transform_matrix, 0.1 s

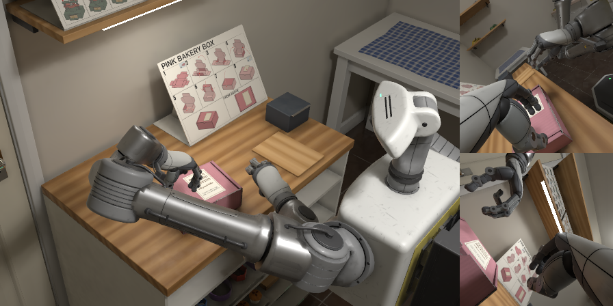R 483 -73 1014, 69 -50 -52, 61 3 79, 13, tips 16 36 134, 25 65 135, 7 65 135, -11 43 71. L 587 109 1010, 0 -3 -100, 17 98 -3, 45, tips 14 -20 134, 25 -81 135, 7 -82 135, -11 -43 71. Base. Camera -237 875 2040, 51 -59 -62, -74 -67 3
right matrix: 0.380 0.613 0.693 0.483 0.863 0.034 -0.504 -0.073 -0.332 0.789 -0.517 1.014; gripper: 0.013; thumb: 0.016 0.036 0.134; index: 0.025 0.065 0.135; middle: 0.007 0.065 0.135; ring: -0.011 0.043 0.071
left matrix: -0.985 0.174 -0.002 0.587 0.174 0.984 -0.030 0.109 -0.004 -0.030 -1.000 1.010; gripper: 0.045; thumb: 0.014 -0.020 0.134; index: 0.025 -0.081 0.135; middle: 0.007 -0.082 0.135; ring: -0.011 -0.043 0.071
base: 0.000 0.000 0.000

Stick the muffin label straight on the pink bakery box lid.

right matrix: 0.380 0.613 0.692 0.483 0.863 0.033 -0.504 -0.073 -0.332 0.789 -0.517 1.014; thumb: 0.016 0.035 0.133; index: 0.025 0.064 0.136; middle: 0.007 0.064 0.135
left matrix: -0.985 0.174 -0.007 0.590 0.175 0.984 -0.025 0.150 0.003 -0.026 -1.000 1.026; ring: -0.011 -0.044 0.071
